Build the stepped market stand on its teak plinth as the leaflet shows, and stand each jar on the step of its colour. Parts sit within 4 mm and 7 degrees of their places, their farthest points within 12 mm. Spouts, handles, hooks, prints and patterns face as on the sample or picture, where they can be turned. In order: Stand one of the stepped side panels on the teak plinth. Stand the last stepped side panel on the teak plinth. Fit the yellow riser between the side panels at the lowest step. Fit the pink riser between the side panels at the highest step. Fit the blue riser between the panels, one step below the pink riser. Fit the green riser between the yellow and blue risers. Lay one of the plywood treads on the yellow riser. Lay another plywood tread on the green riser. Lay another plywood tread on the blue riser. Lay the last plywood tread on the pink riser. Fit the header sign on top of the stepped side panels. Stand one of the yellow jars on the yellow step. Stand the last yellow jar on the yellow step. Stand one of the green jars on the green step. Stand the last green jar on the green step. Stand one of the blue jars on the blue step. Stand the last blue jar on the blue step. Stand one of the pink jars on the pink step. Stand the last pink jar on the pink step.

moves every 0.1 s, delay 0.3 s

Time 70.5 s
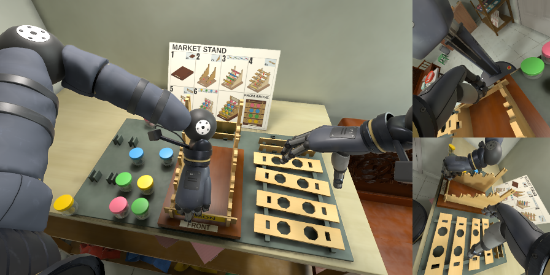C547 R562598317500600501419500559096t515488623i521606624m504606625r487607622l472604602e634551245 L490623310500600500515500599000t516456623i524450625m506453623r490457556l478458551e429538338 E522546

R509517488
R506513493
R503507497
hold
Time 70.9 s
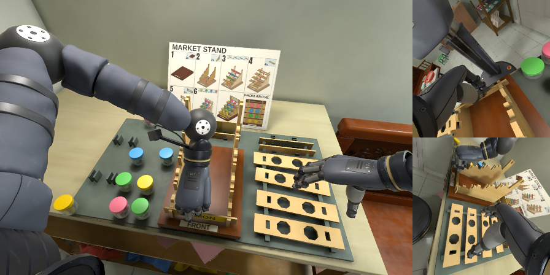C547 R568607308500600500420500560096t515488623i521606624m504606625r487607622l472604602e637554234 L490623310500600500515500599000t516456623i524450625m506453623r490457556l478458551e429538338 E522546

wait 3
L501497501t501486494i498507497m500504498r500500501l500500501
L501488500t500496497i499500499m500497500r500500503l501501503
L501475495t500507500i501491500m500490501r500502508l501502507
R500500499 L500465490t499511501i501490501m500488501r500501506l500502505
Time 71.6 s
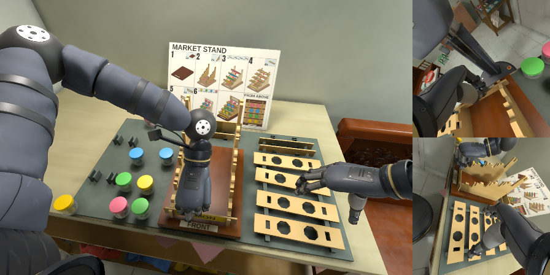C547 R569608308500600500420500560096t515488623i521606624m504606625r487607622l472604602e637555233 L490623310500600500515500599000t516456623i524450625m506453623r490457556l478458551e429537338 E522546

L501457484i501492501r500501503
L501452480i499496500r500500502l500500502
L502451477e495473489
L502452476r500500502e496473489
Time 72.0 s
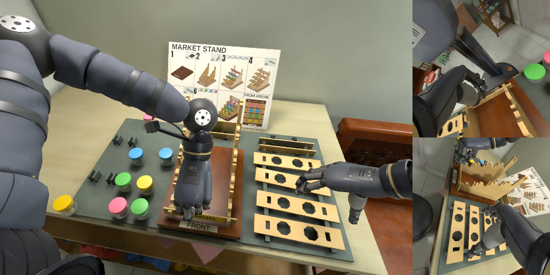C547 R569608308500600500420500560096t515488623i521606624m504606625r487607622l472604602e637555232 L491608306500600500515500599010t515465624i525440626m506440625r490459563l478461557e426531335 E522546

L502453476r500500502l501500501e497476489
L501455477e497478489
L501461480r500501501
L501468483
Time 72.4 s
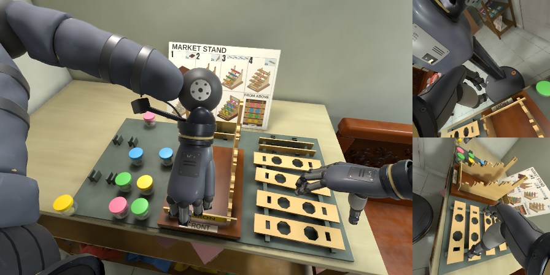C547 R568609308500600500420500560096t515488623i521606624m504606625r487607622l472604602e637555232 L491590297500600500515500599013t515467624i523439625m506439625r490459565l478461558e424520330 E522546

L501477488
L501485493
L500493497
L500498499
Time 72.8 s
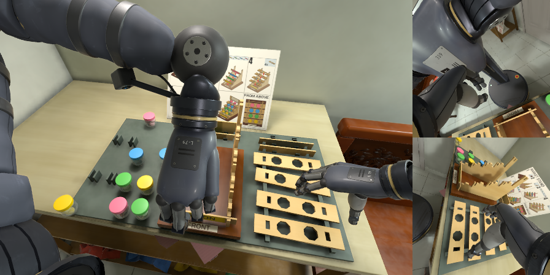C547 R569609308500600500420500560096t515488623i521606624m504606625r487607622l472604602e637555232 L492573289500600500515500599013t515467624i523439625m506439625r490460566l479461559e423513326 E522546

hold
hold
hold
L502501502500501499500
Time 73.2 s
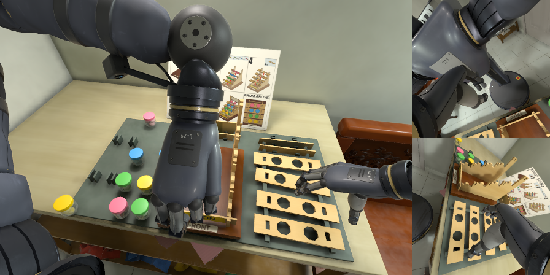C547 R568609308500600500420500560096t515488623i521606624m504606625r487607622l472604602e637555232 L492571288500600500515500599013t515467624i523439625m506439625r490460566l479461559e424512326 E522546

L505502505501503497500
L509504510502505494500
L513506514503508492500e507501503
L517507517505510491500e509500504
L521508521506512489500e511502505
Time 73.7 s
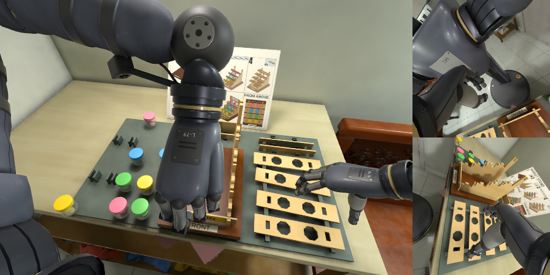C547 R569609308500600500420500560096t515488623i521606624m504606625r487607622l472604602e637555232 L494572290505600501519498598013t515467624i523439625m506439625r490460566l479461559e424513327 E522546

L525509525507514487500e512505507
L527510529508516486500e514507508
L530511531509518485500e515507508
L533512534510521484500e517509508
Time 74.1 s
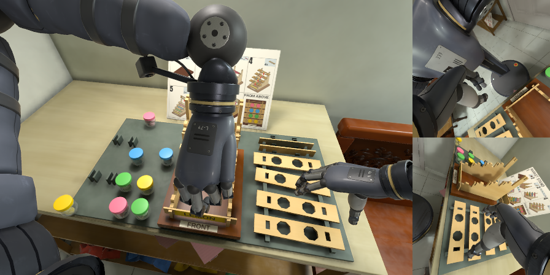C547 R568609308500600500420500560096t515488623i521606624m504606625r487607622l472604602e637555232 L505576301524597507537484592013t515467624i523439625m506439625r490460566l479461559e429514329 E522546

L536512536512523484500
L538512538514525485500
L539512539515527485500
L539513540516528486500
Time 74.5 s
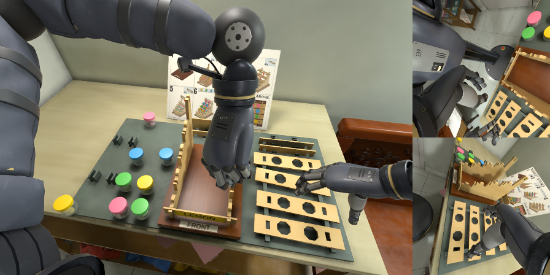C547 R568609308500600500420500560096t515488623i521606624m504606625r487607622l472604602e637555232 L521580316548587510557460572013t515467624i523439625m506439625r490460566l479461559e437518333 E522546

L539514540517529488500
L538514539518531490500
L538515539519532491500e523519507
L536516538520532493500e523521506
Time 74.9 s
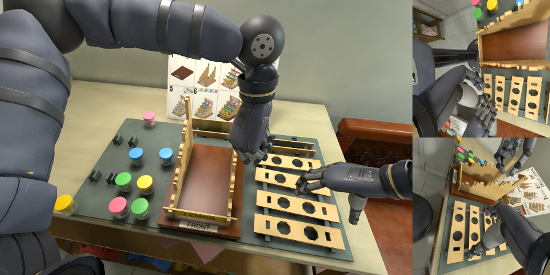C547 R569608308500600500420500560096t515488623i521606624m504606625r487607622l472604602e637555232 L536585331565576505569438538013t515467624i523439625m506439625r490460566l479461559e446524337 E522546

L533517536521532496500e523523505
L530519534521532499500e523524504
L528520533521532501500e523522502
L525521531521531503500e523524501
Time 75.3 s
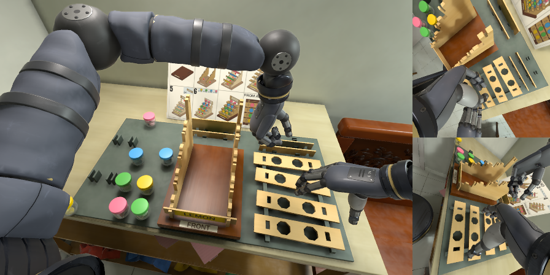C547 R569609307500600500420500560096t515488623i521606624m504606625r487607622l472604602e637555232 L553593349571570490567429477013t515467624i523439625m506439625r490460566l479461559e457534340 E522546

L521522528521530505500e521525500
L518523526520529507500e519523498
L515524525519527509500e519523497
L512523523518526511500e519524497
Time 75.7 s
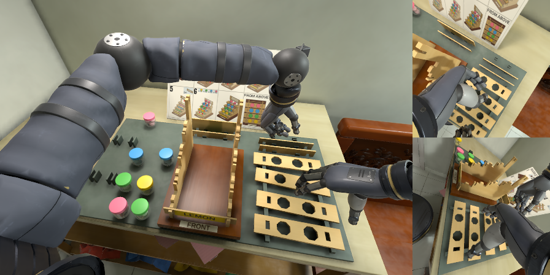C547 R568609308500600500420500560096t515488623i521606624m504606625r487607622l472604602e637555232 L562602360562577482551443436013t515467624i523439625m506439625r490460566l479461559e466544340 E522546

Re500495500 L509522520517524512500e517522496
L506523518516522513500e516522495
L504522516515520513500e514520494
Re500500500 L503519514513518513500e512517494
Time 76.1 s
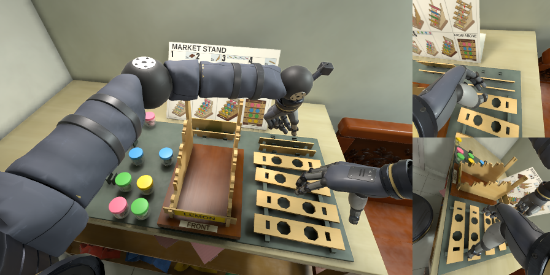C547 R569609307500600500420500560096t515488623i521606624m504606625r487607622l472604602e637554232 L567612370541590483527470408013t515467624i523439625m506439625r490460566l479461559e475554339 E522546

L501517512511516512500e510516494
L500517510509514511500e509515495
L500512509508512510500e507511495
L499512506507510509500e506511496
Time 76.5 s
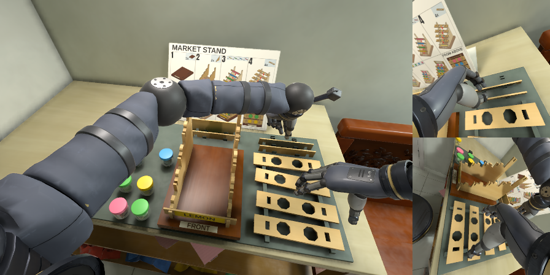C547 R568609307500600500420500560096t515488623i521606624m504606625r487607622l472604602e637555232 L567621377518598492503491400013t515467624i523439625m506439625r490460566l479461559e480562336 E522546

L499508505506508508500e504507496
L499507504504506506500e504505497
L500503502502503503500e502504498
L499502501501501501500
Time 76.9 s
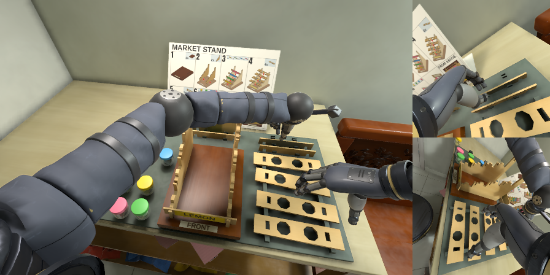C547 R568609307500600500420500560096t515488623i521606624m504606625r487607622l472604602e637555232 L566626381504600500488501401013t515467624i523439625m506439625r490460566l479461559e483566335 E522546

hold
hold
L500501500500500500500
L500504500
